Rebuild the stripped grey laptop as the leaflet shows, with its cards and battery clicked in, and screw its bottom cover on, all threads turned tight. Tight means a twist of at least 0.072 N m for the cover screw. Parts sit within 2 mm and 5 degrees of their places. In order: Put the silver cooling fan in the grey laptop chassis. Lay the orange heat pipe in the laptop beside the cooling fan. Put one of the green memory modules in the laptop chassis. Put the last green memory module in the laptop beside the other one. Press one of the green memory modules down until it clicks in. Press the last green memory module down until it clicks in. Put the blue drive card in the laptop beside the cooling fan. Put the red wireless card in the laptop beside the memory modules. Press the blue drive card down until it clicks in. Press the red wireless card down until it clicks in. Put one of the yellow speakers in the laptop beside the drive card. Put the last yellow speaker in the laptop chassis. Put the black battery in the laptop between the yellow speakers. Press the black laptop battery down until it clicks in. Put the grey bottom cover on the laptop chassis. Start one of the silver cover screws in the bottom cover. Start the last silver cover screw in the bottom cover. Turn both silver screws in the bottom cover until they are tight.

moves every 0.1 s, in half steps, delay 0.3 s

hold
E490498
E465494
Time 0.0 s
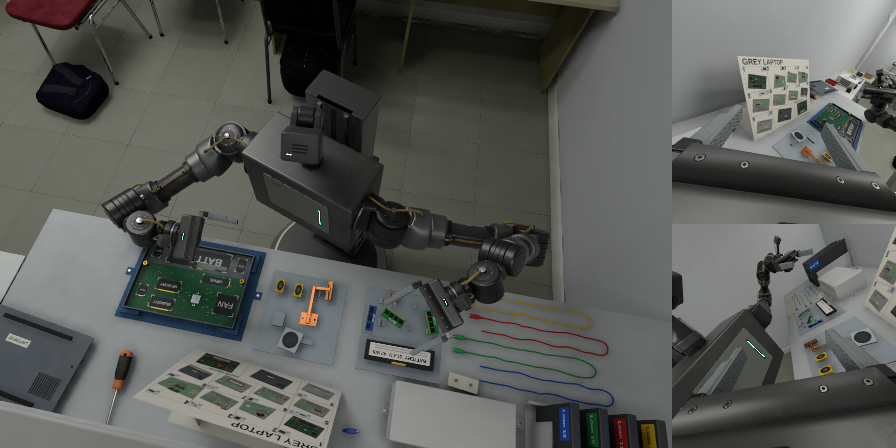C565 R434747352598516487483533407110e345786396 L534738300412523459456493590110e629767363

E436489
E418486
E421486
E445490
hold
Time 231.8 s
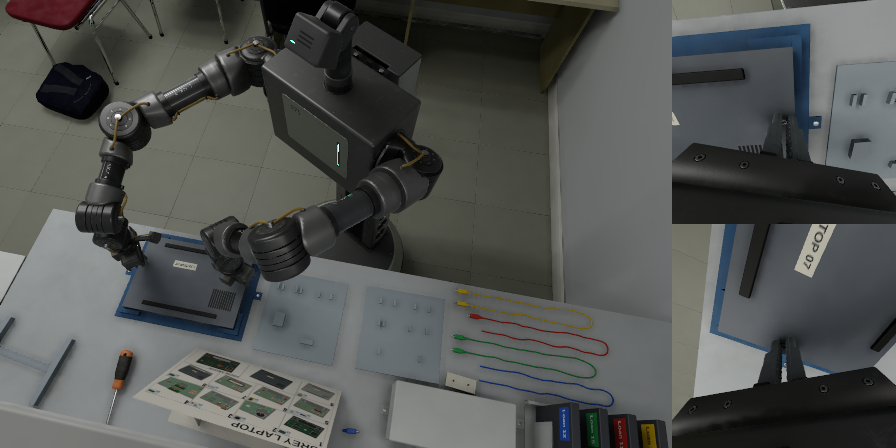C565 R357800361500600500542500409008e369712417 L431800347500600500588500452009e472688326

R502500499500444500500 L499500498500442500500
R500500500500408500500e503476495 L500500500500408500500
R500500500500388500500 L500500500500390500500
R500500500500386500500 L500500500500386500500
R500500500500386500500 L500502500500386500500
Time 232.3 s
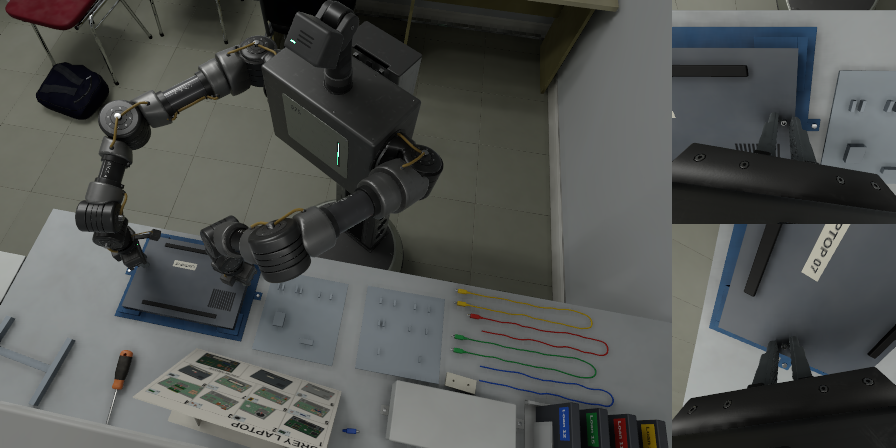C565 R357800361500600499555500417017e368712417 L431800347500600500594500466017e473690325

R500500500500386500500 L502500499498386501500
R500500500500386500500e509476492 L500500500500386500500
R500500500500386500500 L500500500500386500500
R500500500500388500500 L500500500500386500500e506520492
R500500497500388500500e502494499 L500500500498386501500
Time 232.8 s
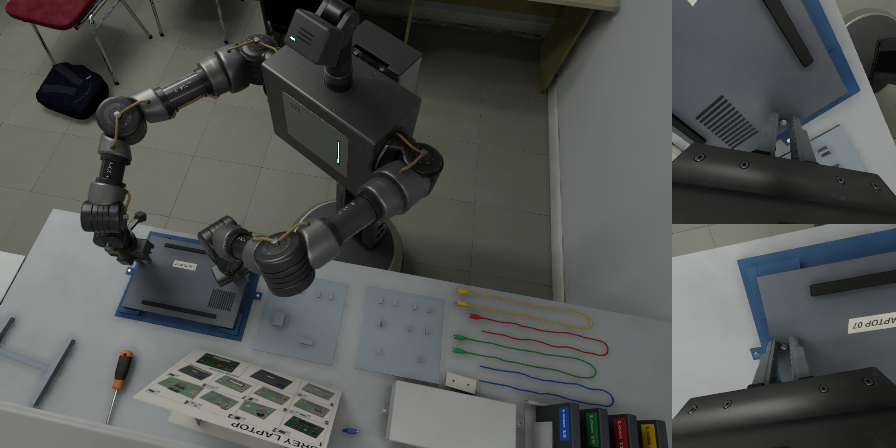C565 R357800361500600500600500498017e369706416 L431800347500600500582500558017e475696321

R500500500500386500500e500506500 L500500500500386500500
R500500500500386500500 L500498500500388500500
R500500500500386500500e498498501 L500500500500388500500
R502500499500388500500e498502501 L500502500498388501500e502518496
R500500500500388500500 L500500500498386501500e502506496
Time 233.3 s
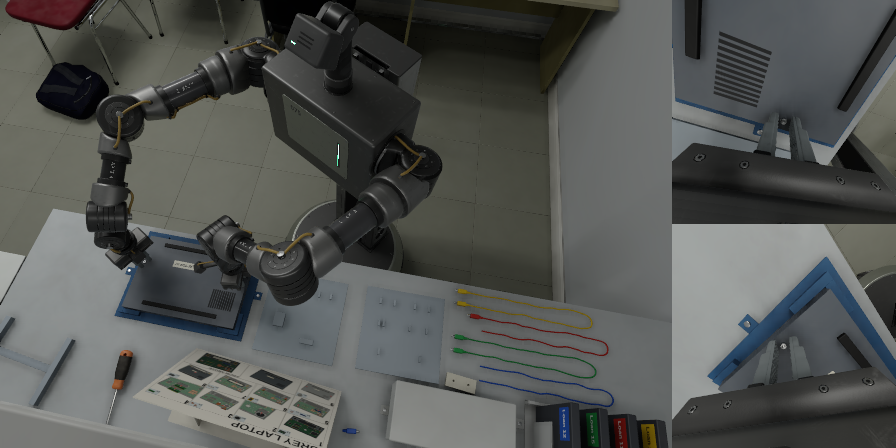C565 R357800361500600500558500581017e370703415 L431800347500600500498500600017e477702318

R498500501500386500500e500498500 L500498500500386500500e498494501
R500498500500386500500e497504503 L501500502500386500500e498496501
R500498500500386500500 L500500500500386500500e498498501
R500500500500388500500e498500501 L500500500500388500500e498498501
R500500500500388500500e498502501 L500500500501388502500
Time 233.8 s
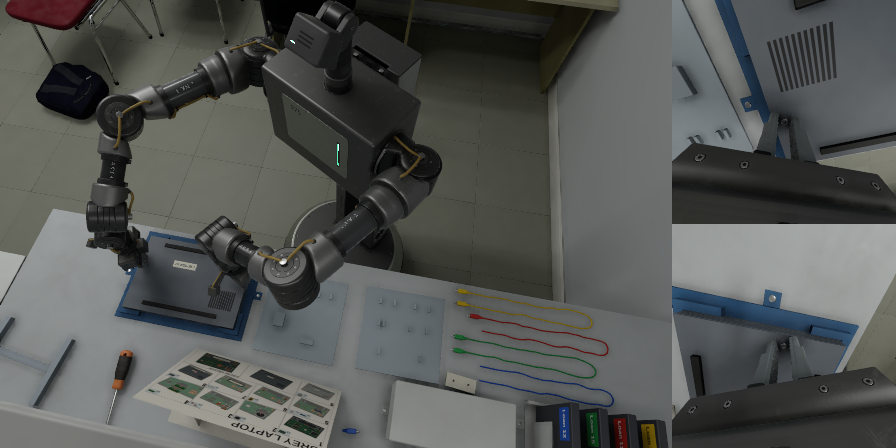C565 R357800361500600500466500594017e371702414 L431800347500600499417500555017e477705317

R501500502500386500500e497504503 L500500500500386500500e502498499
R500498500500386500500e498500501 L501500502500386500500e502502499
R500500500500386500500e498502501 L500498500500386500500e500494500
R500500500500388500500 L501498502500386500500e500498500
R500500500500386500500e500498500 L500500500500386500500e500502500
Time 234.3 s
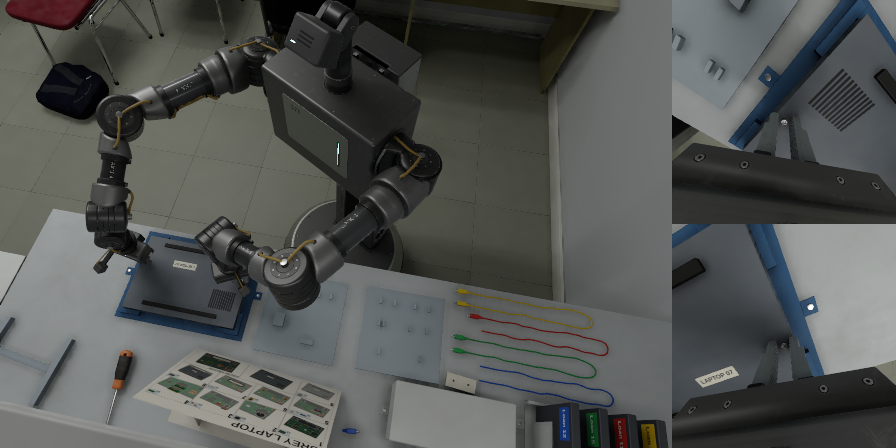C565 R357800361500600500403500525017e371703415 L431800347500600500407500462017e477706317

R501498502500386500500e498504501 L500500500500388500500e502498499
R500500500500386500500 L500500500500386500500
R500500500500404500500 L500498500500402500500
R500500500502444499500 L501500502500442500500
R501498502500478500500
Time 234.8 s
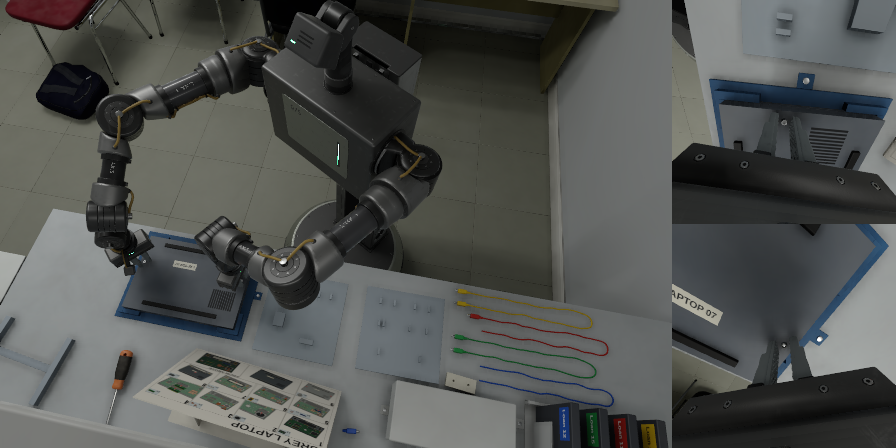C565 R357800361500600500425500434017e370702415 L431800347500600500479500402017e477705317

R502498499500496500500
R500498500500500500490 L500500500500500500490
R500500500
hold
hold
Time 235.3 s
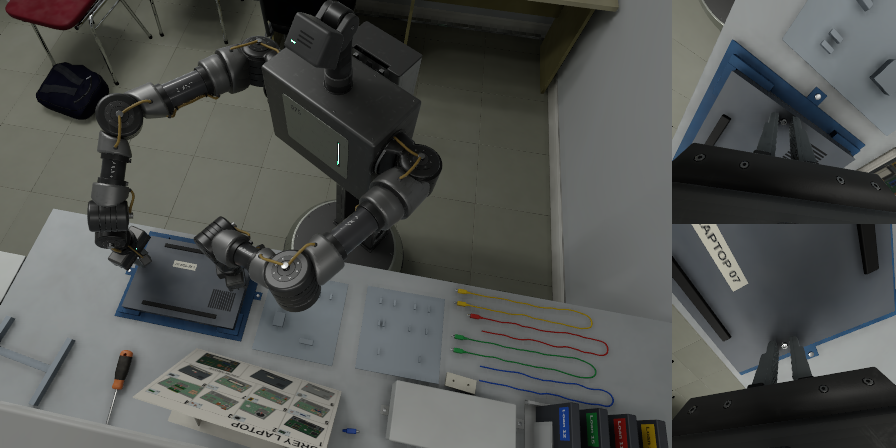C565 R357800361500600500461500408017e371700414 L431800347500600500524500403017e478708317

R501500502500518500500 L500500500500518500500e498492501
R501500502500560500497 L500500500500560500497
R501500502500600500505 L500500500500600500500e494470508
R501500502500618500500 L500500500500618500500
R501500502499622498500 L500500500500622500500
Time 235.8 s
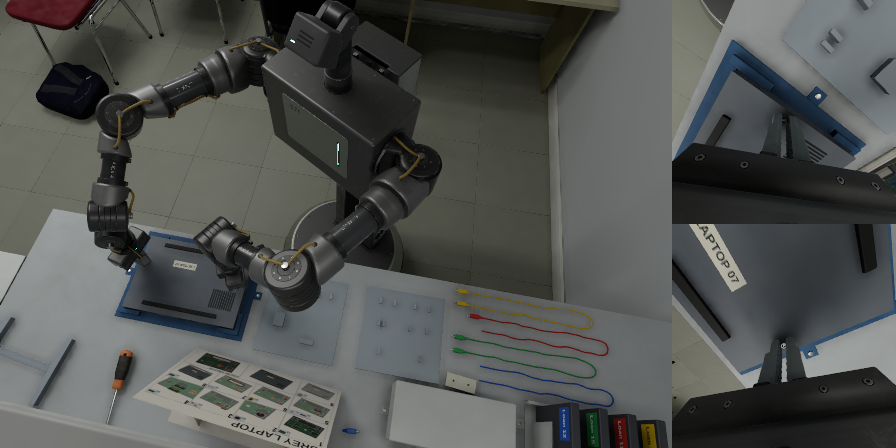C565 R357800361500600500458500409008e371701414 L431800347500600500521500402008e478707317

R500500500499624498500 L500500500500624500500
R500500500500624500500 L500500500498622501500e492472512
R500500500500624500500e500514503 L500500500498622501500
R500500500500622500500 L500502500500624500500
R500502500500622500500e500506500 L500502500499624498500e489466521
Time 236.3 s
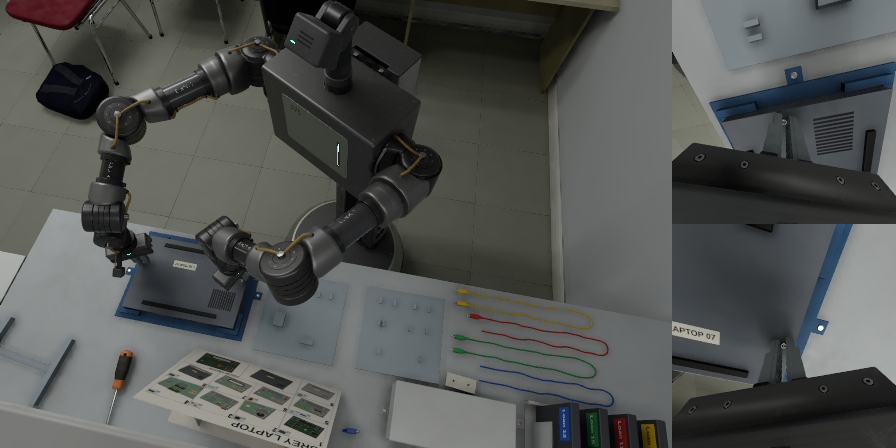C565 R357800361500600500402500481008e369707416 L431800347500600500433500426007e476701319

R500502500500622500500e503498500 L501502502499622498500
R500502500500622500500 L501502502500622500500
R500502500500624500500e500502500 L501502502500622500500e497486508
R500502500500624500500e500498500 L501502502500622500500
R500502500500622500500e502498499 L501502502499622498500e500502500
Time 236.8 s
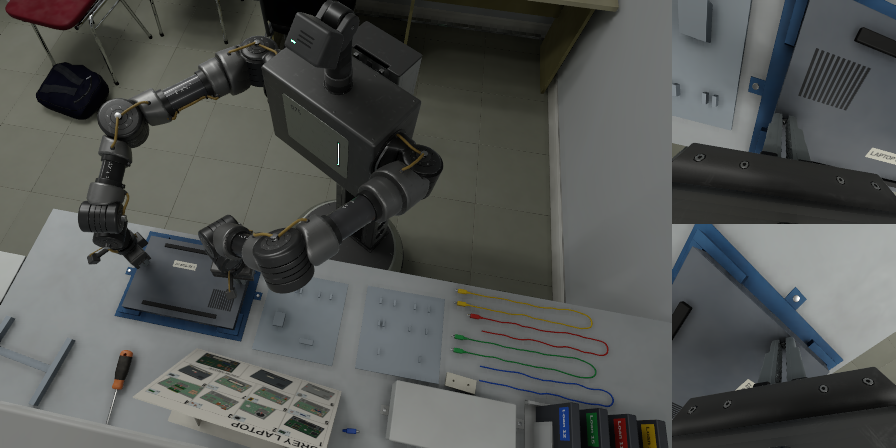C565 R357800361500600500434500575008e369709416 L431800347500600499402500521007e474693323

R500502500500622500500e499502498 L501502502499624498500
R500502503500622500500e500502500 L501502502502622499500e503506495
R500502503500622500500e502502499 L501502502502622499500e502502499
R500502503502622499500e502500499 L501502502500622500500e502506496
R501502502502622499500e502502499 L500502500499622498500e502506496
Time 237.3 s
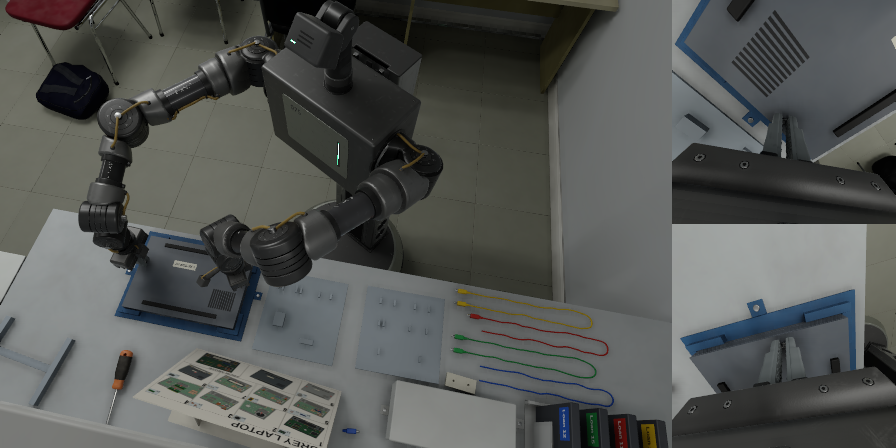C565 R357800361500600500533500595008e369709417 L431800347499600499470501595007e473690325

R501502502500622500500e500500500 L500502500499622498500
R501502502500624500500e498502501 L500502500499624498500e502508496
R501502502500624500500e497502500 L500502500500624500500
R501502502502622499500e502502499 L500502500502622499500e503504497
R501502502502624499500e503498497 L500502500502622499500
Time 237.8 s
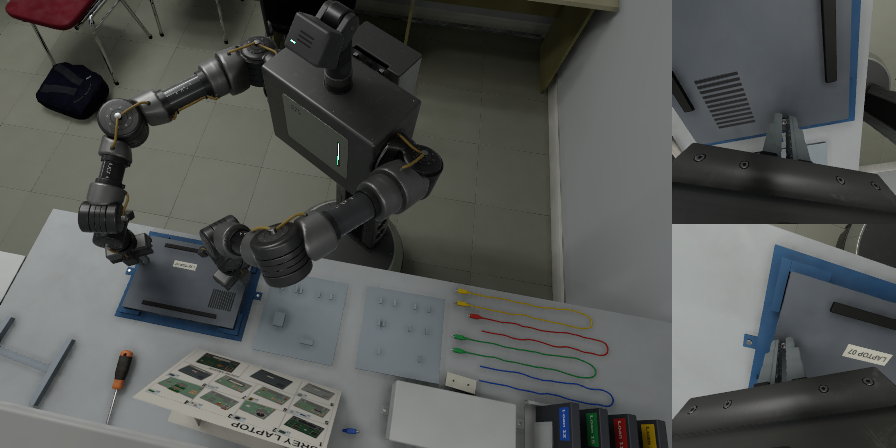C565 R357800361500600500598500520008e369709417 L431800347500600500567501574007e473690325

R501502502502622499500 L500502500499622498500
R501502502500604500500 L500502500500604500500
R501502502500562500500 L500502500500562500500
hold
hold
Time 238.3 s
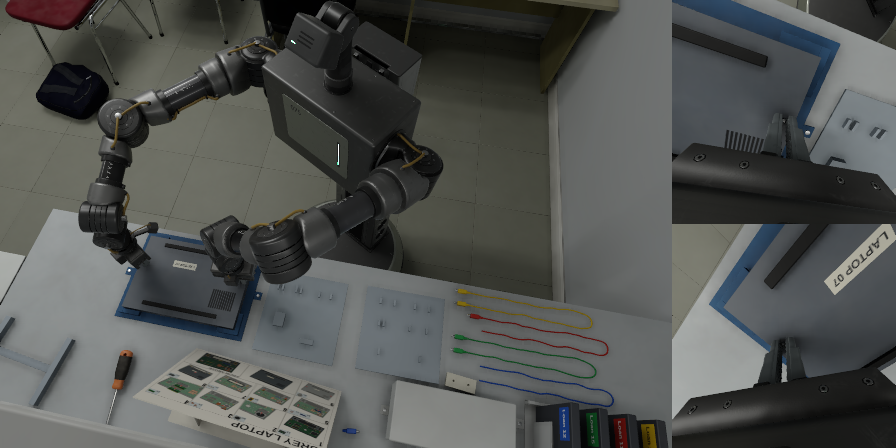C565 R357800361500600500565500424008e369710416 L431800347500600500598500479007e473689326

hold
L500500500500500500500
hold
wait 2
R501502502502500499510 L500500500500498500510
R501502502502500499509
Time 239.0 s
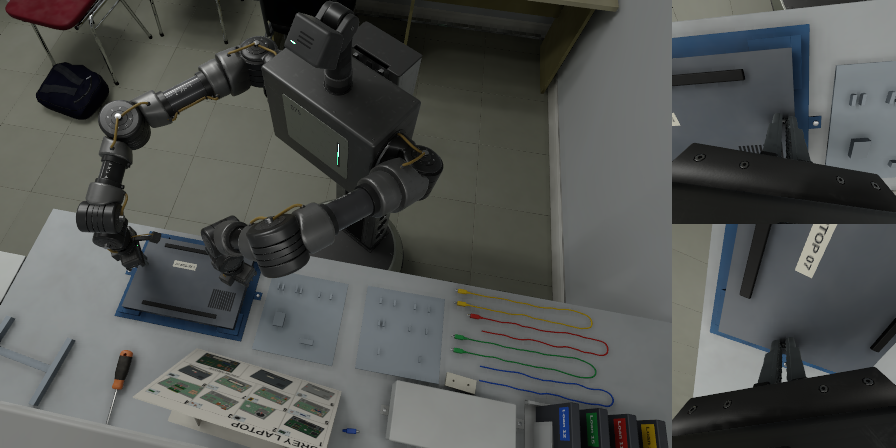C565 R357800361500600500542500409008e369712417 L431800347500600500588500452007e472687327

L500500500500500500500
hold
R500500500500490500500 L500500500500490500500
R500500500500452500500 L500500500500452500500
R500500500500412500500 L500502500500414500500e512540471
R502500499500390500500 L500502500500392500500
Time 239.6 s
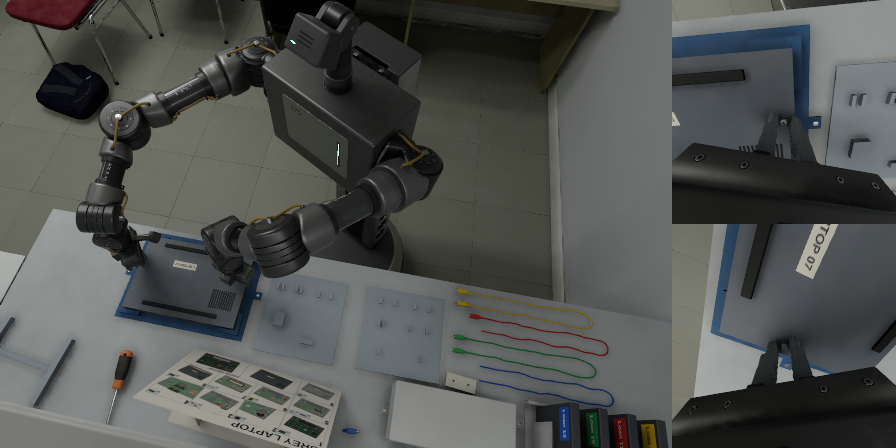C565 R357800361500600500542500409018e369712417 L431800347500600500588500453017e472687327

R502500499500386500500 L502502499500386500500
R502500499500386500500e503472495 L502500499500386500500
R501500502500388500500 L500500500500388500500
R501500502500386500500 L501500502500386500500
R500500500500386500500 L500500500498386501500
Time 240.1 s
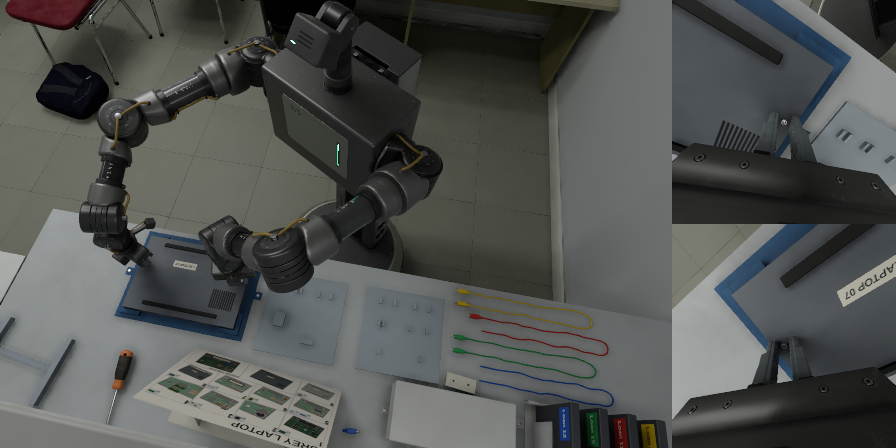C565 R357800361500600500590500457017e369708416 L431800347500600500598500519017e474694322

R500500500502386499500e502488496 L500500500498386501500
R498500501500386500500e502498499 L500500500500386500500e503514495
R500500500500386500500e498504501 L500500500500388500500
R500500500500386500500 L500500500500388500500
R500500500500386500500e502498499 L500500500500388500500
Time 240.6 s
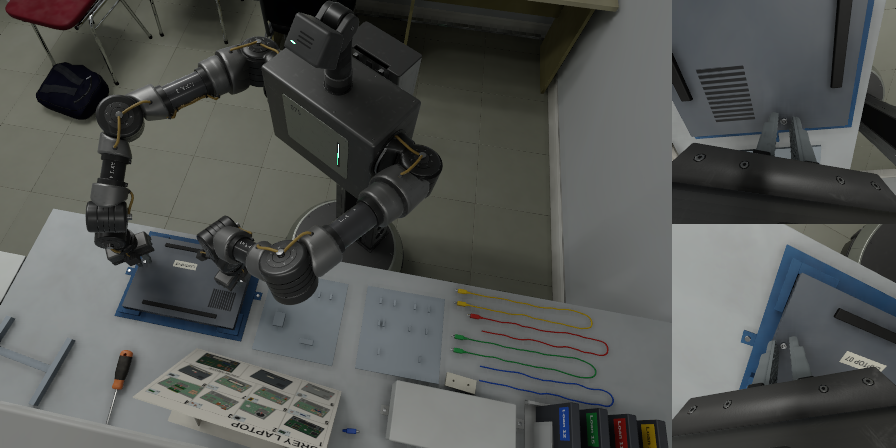C565 R357800361500600500587500550017e371703415 L431800347500600500540501592017e476701319

R502500499500386500500e500502500 L500502500500386500500e503518495
R500500500500386500500e498504501 L500500500500386500500e502510499
R500500500500388500500e500500500 L500500503498386501500e498496501
R498500501500386500500e500498500 L501500502498386501500
R501500502500386500500e500500500 L500500500500386500500e497492505
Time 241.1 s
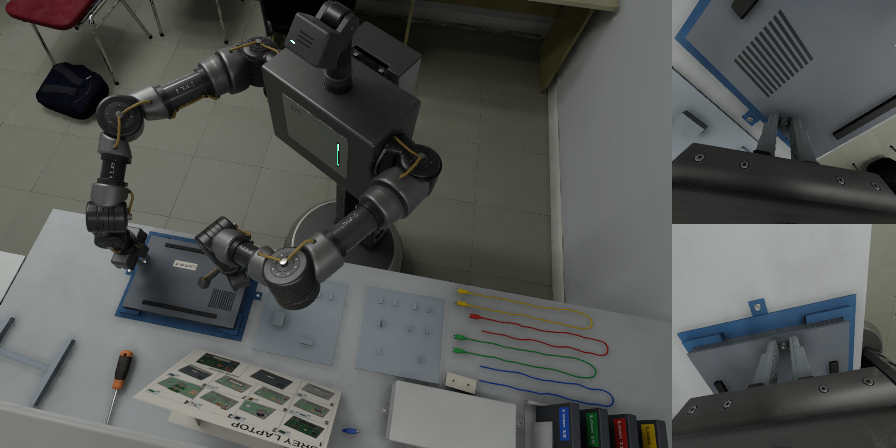C565 R357800361500600500507500600017e370703415 L431800347500600500447500585017e477706317

R500500500500386500500e500498500 L500500500500386500500
R500500500500386500500e498504501 L500500500500388500500e500494500
R500500500500386500500 L501500502500388500500e500502500
R501500502500386500500e500500500 L500500500500386500500e502500499
R501500502500386500500e498504501 L500500500500388500500e500496500
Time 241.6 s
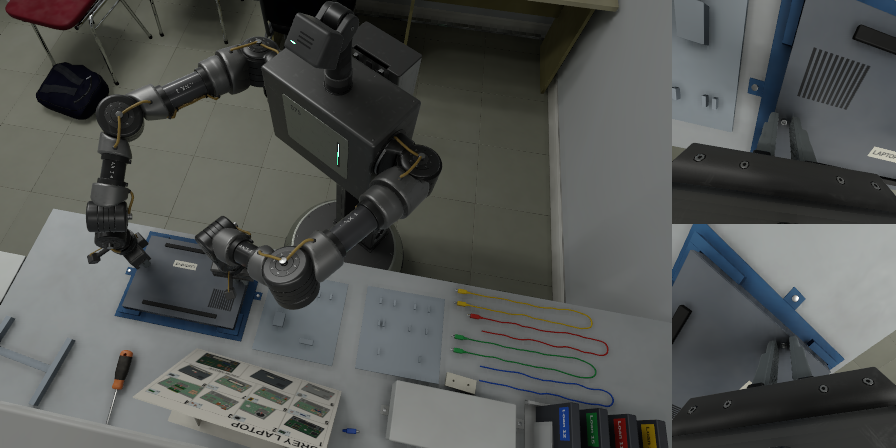C565 R357800361500600500422500562017e371703415 L431800347500600499400500504017e477705318

R500500500500386500500 L500500500500386500500
R498500501500386500500e502498499 L500500500500386500500e500498500
R500500500500386500500e502504499 L500500500501386502500
R502500499500386500500 L500500500498388501500e498492501
R500500500500396500500 L500500500500396500500e500498500
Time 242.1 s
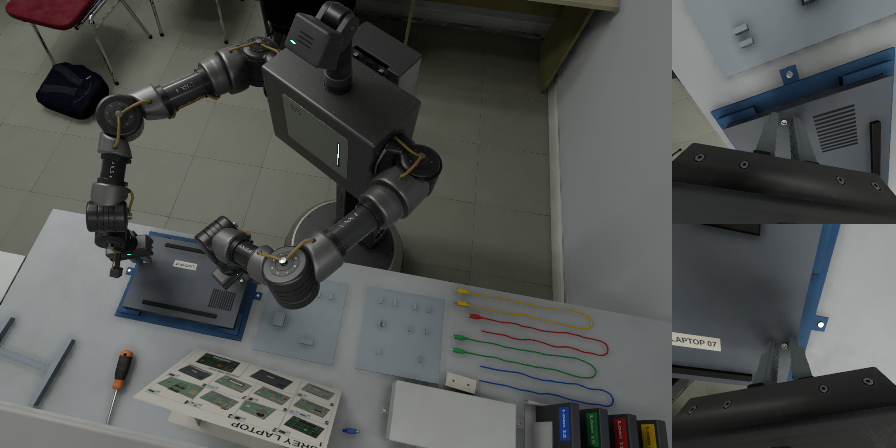C565 R357800361500600500404500471017e370702415 L431800347501600500439500421017e477706318

R500500500500434500500 L500500500500434500500
L500500500500472500500
R500500500500496500500 L500500500
R500500500500500500483 L500500500500500500483
hold
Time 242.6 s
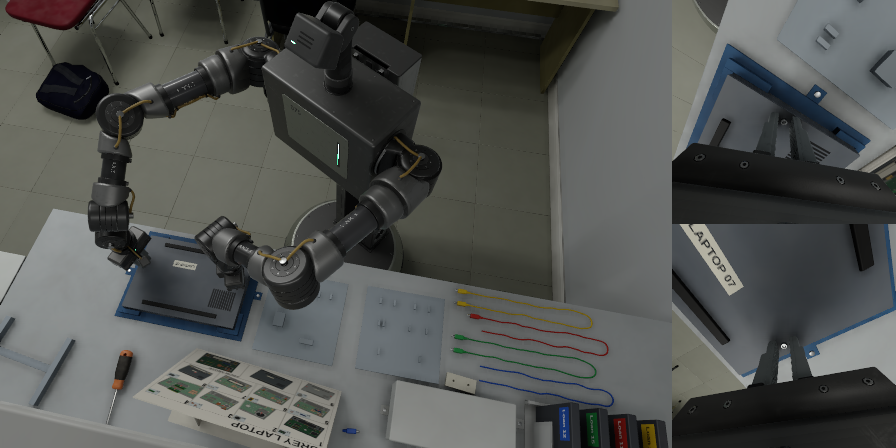C565 R357800361500600500460500409017e371701414 L431800347500600500520500402017e477706317

hold
hold
hold
hold
R501500502500510500500 L501500502500512500500
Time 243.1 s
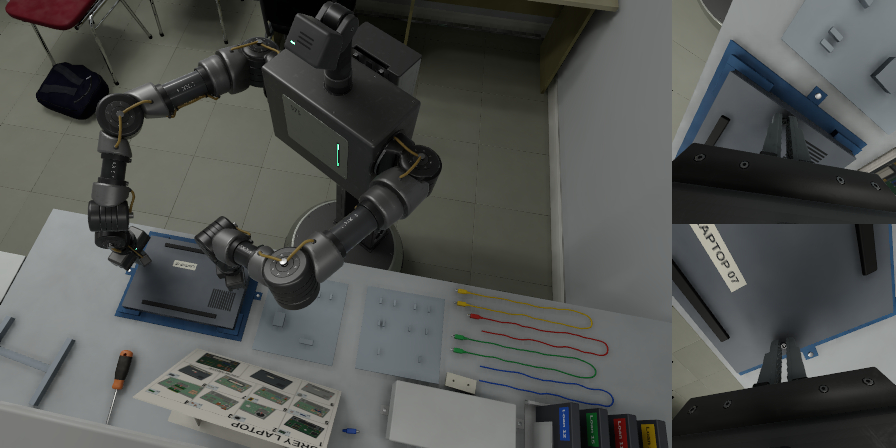C565 R357800361500600500461500408008e371700414 L431800347500600500523500403008e477706317

R501500502500550500500 L500500500500552500500
R501500502500592500500 L500500500500592500500e494474508
R501500502500614500500 L500500500500614500500
R501500502500620500500 L500500500500620500500
R500500500500620500500 L500500500500622500500e492472512
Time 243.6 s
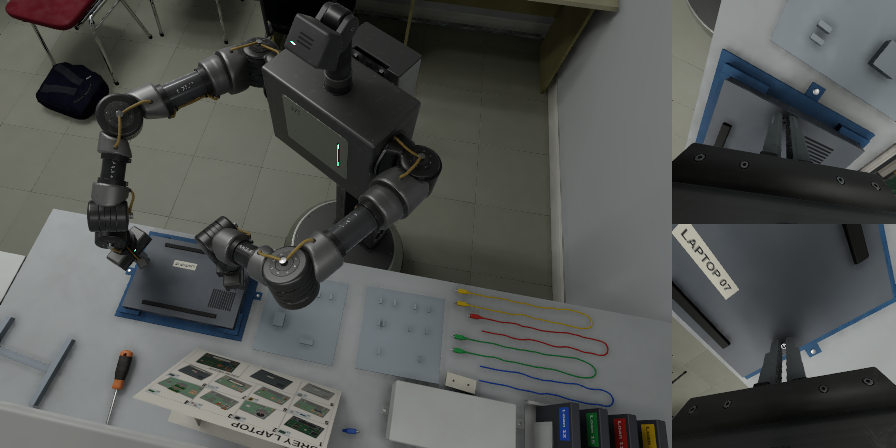C565 R357800361500600500443500418008e371701415 L431800347500600500501500400008e477705318

R500500500500622500500 L500500500500622500500
R500502500500622500500 L500500500500622500500
R500502500500620500500e497518503 L500500500498622501500e490468519
R500502500500620500500e497508500 L500500500498622501500
R500502500500622500500e501504502 L500500500498622501500
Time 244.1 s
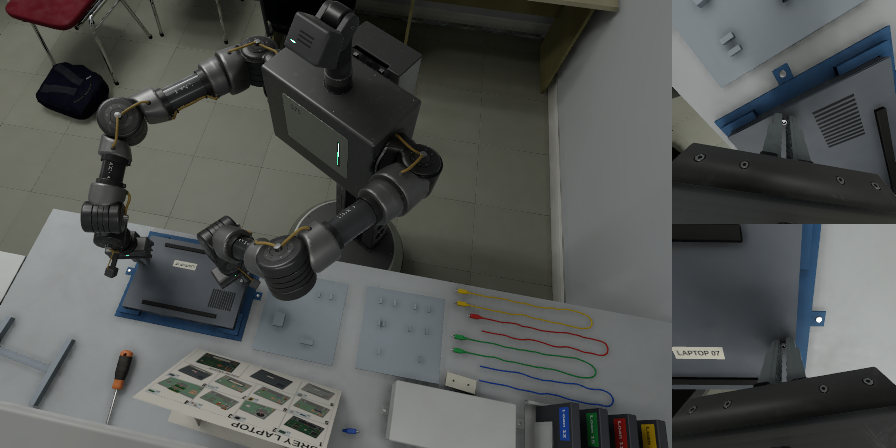C565 R357800361500600500400500506008e369707416 L431800347500600500415500448008e475698320

R500502500500620500500e503500497 L500500500499622498500e495482512
R500502500500622500500e500500500 L500500500497622500500e495496507
R500502500500622500500e500500500 L500500500500622500500e500500500
R500502500500620500500e502500499 L500500500500622500500e498496504
R500502500500620500500e502502499 L500500500500622500500e500500500
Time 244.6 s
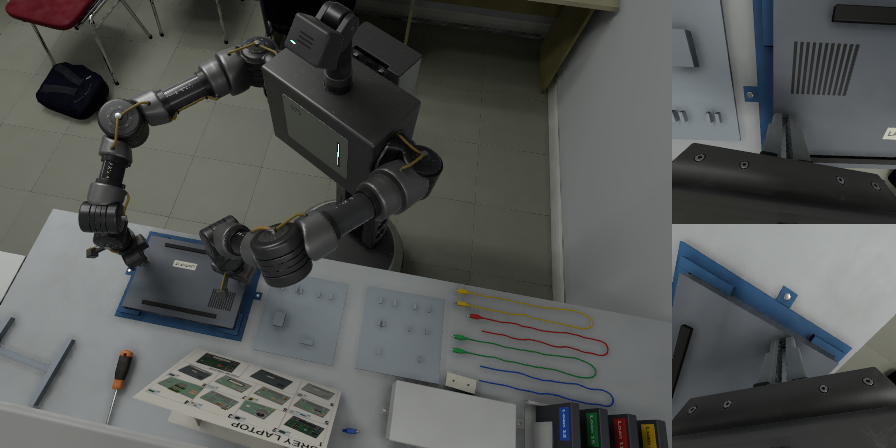C565 R357800361500600500453500588008e369710417 L431800347500600500412500547008e473691324

R498502501500614500500e500500500 L500502500500616500500
R500502503500594500500 L500502500500594500500e502508496
R500502503500570500500e498500501 L500502500498568501500
R501502502500556500500 L500502500498556501500e503504497
R501502502500552500500e500498500 L500502500500554500500
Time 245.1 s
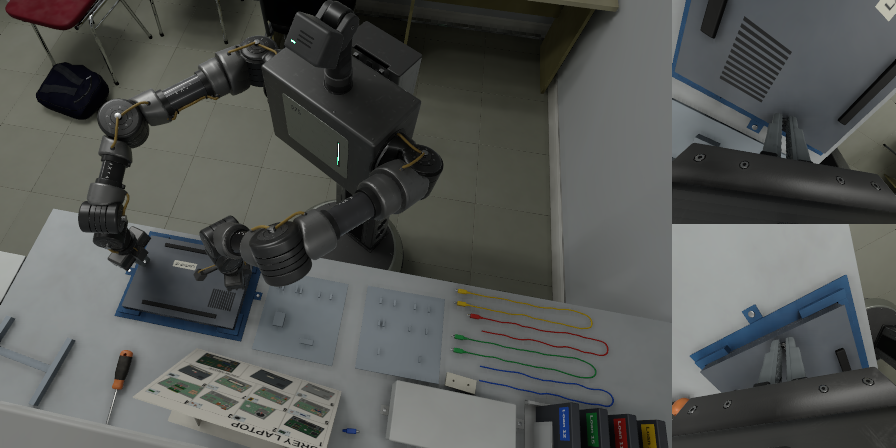C565 R357800361500600500549500587008e369710417 L431800347500600500492500600008e473690325

R501502502500552500500 L500502500500552500500e500498503
R501502502502552499500e503494497 L500502500500552500500e502508496
R501502502502552499500 L500502500500552500500
R501502502502552499500 L500502500500554500500
R501502502500554500500e500504500 L501502502500554500500e500496503
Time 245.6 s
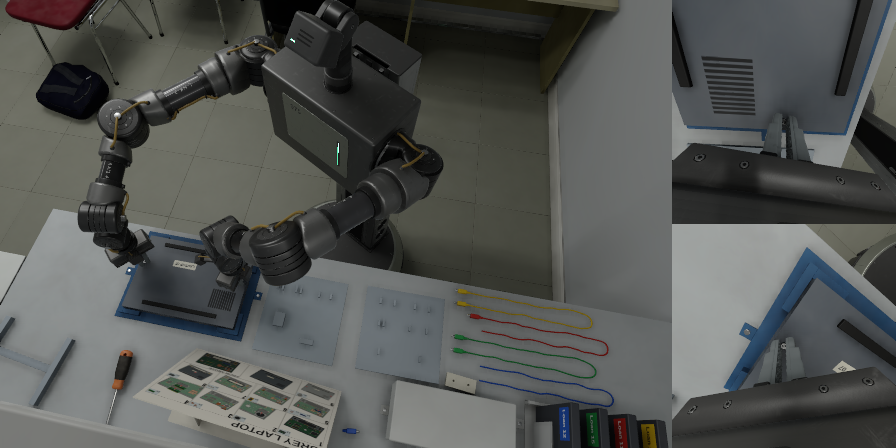C565 R357800361500600500584501555008e369710417 L431800347500600500539500592008e473690325

R501502502500550500500 L501502502500548500500e503506495
R501502502500532500500e501494502 L500502500500530500500
hold
hold
hold
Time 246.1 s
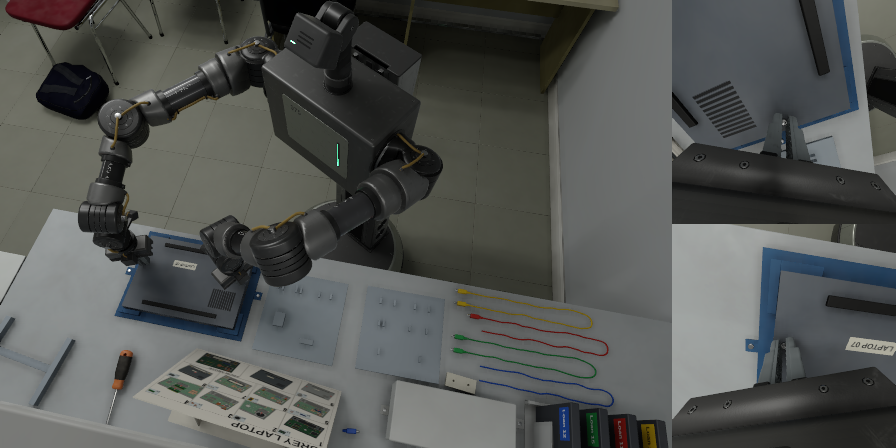C565 R357800361500600500599500515008e369710417 L431800347500600500574500567008e473691325

R500502500502520499500 L502502499500520500500
R500502500502538499500 L502502499500540500500
R500502500500550500500e500500500 L502502499500552500500e498498501
R500502500500552500500 L500502500500552500500e502510493
R500502500500554500500 L500502500500552500500
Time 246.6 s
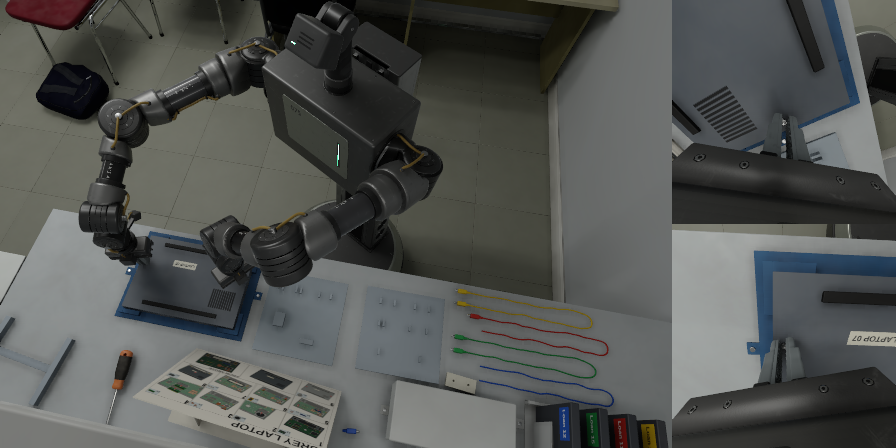C565 R357800361500600500600500504008e369710416 L431800347500600500581500559008e473691325

R500502500500550500500e497502500 L500502500500550500500
R500502500500532500500 L500502500499534498500
R500502500500514500500
hold
hold
